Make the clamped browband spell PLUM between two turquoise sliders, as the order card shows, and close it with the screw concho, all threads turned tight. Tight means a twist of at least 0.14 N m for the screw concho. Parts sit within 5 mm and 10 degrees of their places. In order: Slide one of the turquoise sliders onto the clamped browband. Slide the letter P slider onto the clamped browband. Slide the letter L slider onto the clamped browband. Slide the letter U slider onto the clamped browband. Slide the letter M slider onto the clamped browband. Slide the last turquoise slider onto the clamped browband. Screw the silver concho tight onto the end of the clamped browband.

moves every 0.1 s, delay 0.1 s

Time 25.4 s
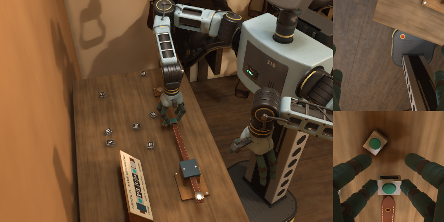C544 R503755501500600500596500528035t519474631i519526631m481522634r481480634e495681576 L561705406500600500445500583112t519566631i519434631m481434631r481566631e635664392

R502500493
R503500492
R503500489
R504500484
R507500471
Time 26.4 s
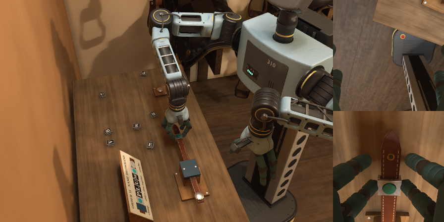C544 R509755476500600501596500528035t519474631i519526631m481522634r481480634e493680547 L561705406500600500445500583112t519566631i519434631m481434631r481566631e635663392

R513500444
R513500447
R510500458
R507500472
R504500486
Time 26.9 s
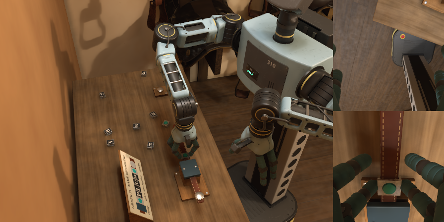C544 R514755456500600501596499528035t519474631i519526631m481522634r481480634e497682530 L561705406500600500445500583112t519566631i519434631m481434631r481566631e635663392

R502499495
hold
hold
hold
Rm500491498r500508498
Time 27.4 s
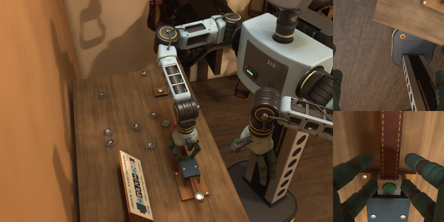C544 R515755454500600500596500528035t519474631i519526631m481522634r481480634e499683526 L561705406500600500445500583112t519566631i519434631m481434631r481566631e635664392

R500497502m500497499r500503499
R497490509500498500500t500499500i500501500m500501500r500499500
R493483520500495500500t500496500i500504500m500503500r500497500
R487482538500491500500t500494500i500506500m500505499r500495499
R483485555500487500500m500511498r500487498
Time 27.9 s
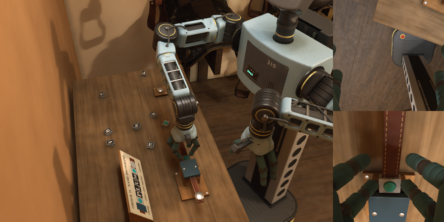C544 R513752457500600500595500531039t519472631i519527631m481524634r481478634e497681529 L561706405500600500445500583112t519566631i519434631m481434631r481566631e635664392

R478490566500485500500t500499500i500501500m500508498r500491498
R477495571500483500500t500501500m500504498r500495498
R476498573500482500500m500500499r500500499
R477500573501482500500t500501500m500499499e506501573
R477500573501482500500m500499500e513502570
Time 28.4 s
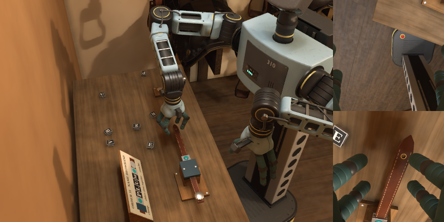C544 R503749484500600499585501552044t519470631i519530631m481531632r481469632e493679556 L561705406500600500445500583112t519566631i519434631m481434631r481566631e635664392

R477499573501482500500e520503569
R477500573501482500500m500499500e526508567
R477500573501482500500e532511565
R477500573501482500500e537512560
R477500572501482500500
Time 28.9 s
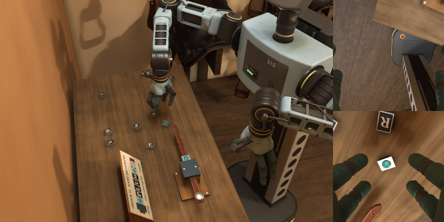C544 R491748514500600499568501573043t519470631i519530631m481530631r481470631e500681587 L561705406500600500445500583112t519566631i519434631m481434631r481566631e635663392

R478500572502482500500
R478499572502482500500
R478499572501482500500
R478500572501482501500
R478500572501482501500
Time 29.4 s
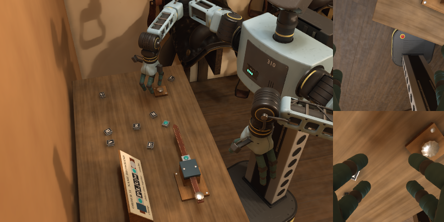C544 R480748544501600499547501589043t519470631i519530631m481530631r481470631e518687609 L561705406500600500445500583112t519566631i519434631m481434631r481566631e635663392

R478500572501482501500e534511518
R478500572501482500500e527510513
R479501571501482500500e521508509
R480506570501482500500e516507506
R481512565501484501500
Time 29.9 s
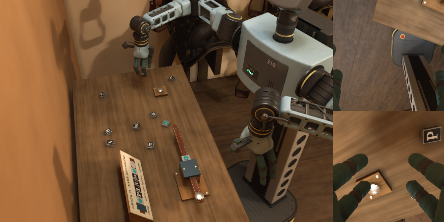C544 R468749577501600499519501598043t519470631i519530631m481530631r481470631e533692618 L560705406500600500445500583112t519566631i519434631m481434631r481566631e635663392

R486521551501487501500
R491525535502491501500
R496520519
hold
hold
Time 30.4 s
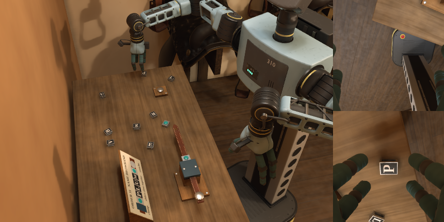C544 R463757591500600500506500600043t519470631i519530631m481530631r481470631e534692618 L560705406500600500445500583112t519566631i519434631m481434631r481566631e635663392

R501500501
hold
hold
R501507499
R501514498
R501521498
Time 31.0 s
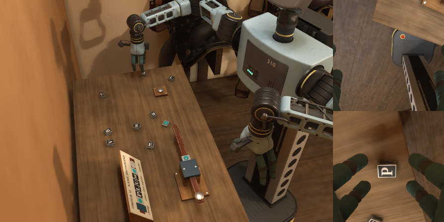C544 R463759591500600500506500600043t519470631i519530631m481530631r481470631e534692618 L560705406500600500445500583112t519566631i519434631m481434631r481566631e635663392

R501523498
R501522499
R501518500
R501511500
hold
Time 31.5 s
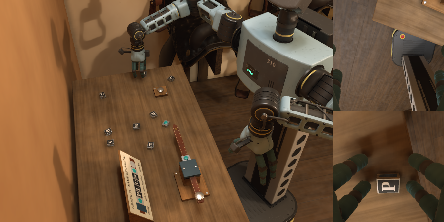C544 R463768591500600500506500600043t519470631i519530631m481530631r481470631e532691617 L560705406500600500445500583112t519566631i519434631m481434631r481566631e635663392

hold
hold
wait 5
R502499499m500490500r500510500
Rm500491501r500509501
Rm500491501r500509501
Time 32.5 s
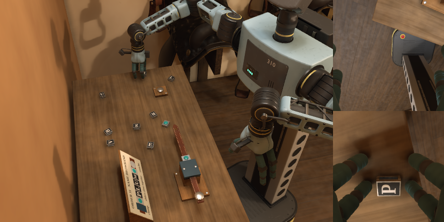C544 R463769591500600500506500600043t519470631i519530631m481526631r481474632e532691617 L560705406500600500445500583112t519566631i519434631m481434631r481566631e635663392

R501499500m500491500r500510500
Rm500490499r500511499
Rm500489499r500512498
Rm500488498
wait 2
R503487497499501500500m500489497
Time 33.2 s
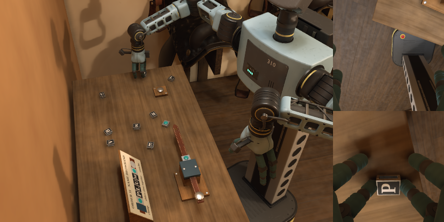C544 R463768591500600500506500600043t519470631i519530631m481520634r481479634e532691617 L561705406500600500445500583112t519566631i519434631m481434631r481566631e635663392

R505475490499504500500
R511467475500511500500e508503503
R518469459500519500500e503503501
R523477445500525500500e496502498
R526486438500528500500e490499496
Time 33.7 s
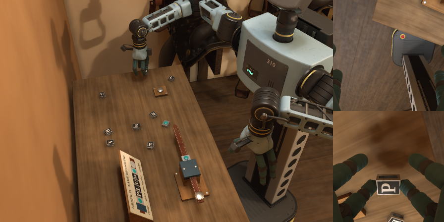C544 R467758581500600500521500598043t519470631i519530631m481521634r481479634e534692618 L560705406500600500445500583112t519566631i519434631m481434631r481566631e635663392

R528492434500529500500
R529496433499530499500
R530498432499530499500
R531498432499530499500
R532499431499530499500
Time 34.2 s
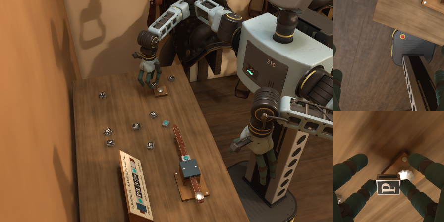C544 R480756554499600500560500580043t519470631i519530631m481521634r481479634e527690615 L560705406500600500445500583112t519566631i519434631m481434631r481566631e635663392

R532499431499531500500
R532499430499531500500e455487461
R532498430499530500500e453484453
R531498431499528499500e454483447
R529499434499525499500
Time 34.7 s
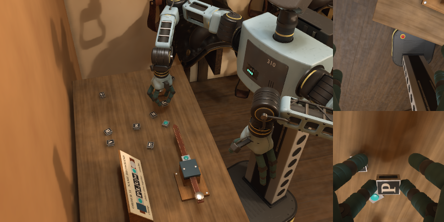C544 R493755525499600501589501546043t519470631i519530631m481521634r481479634e509685600 L560705406500600500445500583112t519566631i519434631m481434631r481566631e635663392

R524499443499520499500
R519499453499514500500
R512499471
R507500486
R503500496499501499500
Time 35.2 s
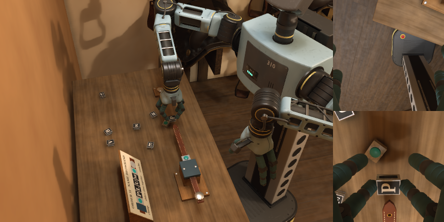C544 R502755504499600501597501524043t519470631i519530631m481521634r481479634e497681579 L561705406500600500445500583112t519566631i519434631m481434631r481566631e635664392

hold
hold
R500499500499500500500
R501499499
R502500496
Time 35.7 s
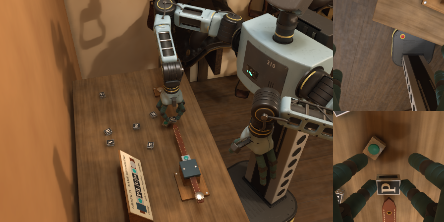C544 R502755504500600500597500524043t519470631i519530631m481521634r481479634e496681578 L561705406500600500445500583112t519566631i519434631m481434631r481566631e635664392

R503501494
R503500492
R502500492
R502499493
R502500493
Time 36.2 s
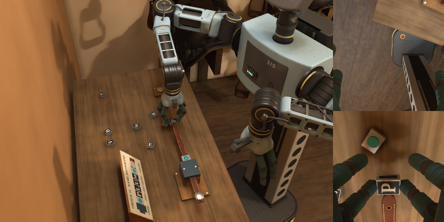C544 R503755500500600500597500524043t519470631i519530631m481521634r481479634e495681574 L561705406500600500445500583112t519566631i519434631m481434631r481566631e635664392

R503500493
R503500490
R504500487
R505500480
R508500469
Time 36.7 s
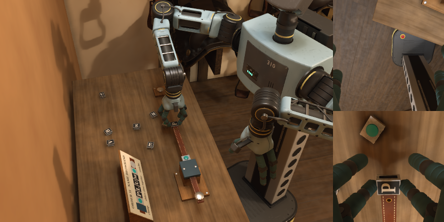C544 R504755496500600500597500524043t519470631i519530631m481521634r481479634e494681570 L561705406500600500445500583112t519566631i519434631m481434631r481566631e635664392

R510499459
R511499453e495499450
R511499452e498499450
R511499452e501500451
R511500453e504503452
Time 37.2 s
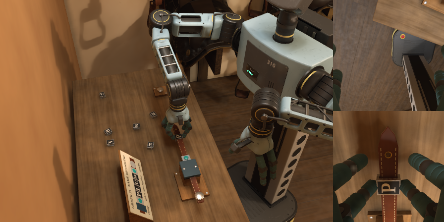C544 R509755476500600501597500524043t519470631i519530631m481521634r481479634e493680548 L561705406500600500445500583112t519566631i519434631m481434631r481566631e635663392

R511500453e507504453
R510499458
R508499468
R505499481
R503499492
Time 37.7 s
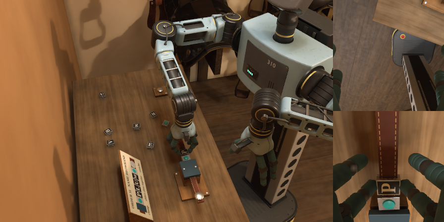C544 R514755460500600501597500524043t519470631i519530631m481521634r481479634e496682532 L561705406500600500445500583112t519566631i519434631m481434631r481566631e635663392

hold
hold
hold
hold
Rm500494499r500506499
